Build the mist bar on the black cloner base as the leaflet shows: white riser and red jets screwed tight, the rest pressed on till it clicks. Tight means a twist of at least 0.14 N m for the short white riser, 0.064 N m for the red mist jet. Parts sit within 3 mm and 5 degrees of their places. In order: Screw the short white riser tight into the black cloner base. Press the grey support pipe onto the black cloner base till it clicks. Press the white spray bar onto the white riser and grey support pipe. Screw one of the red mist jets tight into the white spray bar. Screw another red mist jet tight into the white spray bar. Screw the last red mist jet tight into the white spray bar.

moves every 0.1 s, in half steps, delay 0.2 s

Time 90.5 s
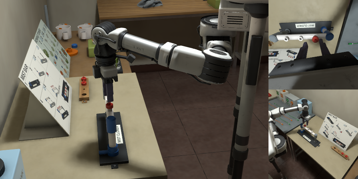C527 R472653535500600500536500407039e554611501

R465496604500444500500
R465504604500442500500
R467514602502442500500
R465526600502444500500
R467536600500444500500
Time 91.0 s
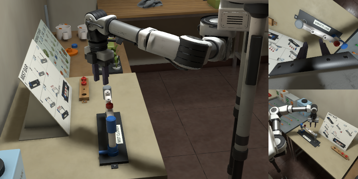C527 R463650561500600500576499436039e536603509

R467540598500444500500
R467542596500444502500
R469542594500444502500
R469542596500444500500
R467542596500444500500
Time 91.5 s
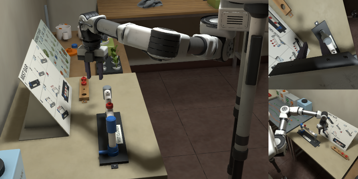C527 R454659587500600500598500482039e517601523

R467544596500444502500
R467544596500444502500
R467542596502444500500
R467542596500444500500
R467544596500444502500
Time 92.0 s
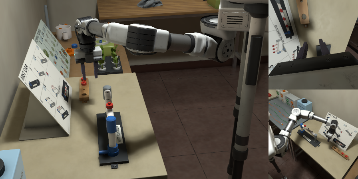C527 R444672616500600500592500538039e497604547

R469544596500446502500
R467542594500446502500
R467542594500446502500
R468540590500448502500
R475530569500458502500
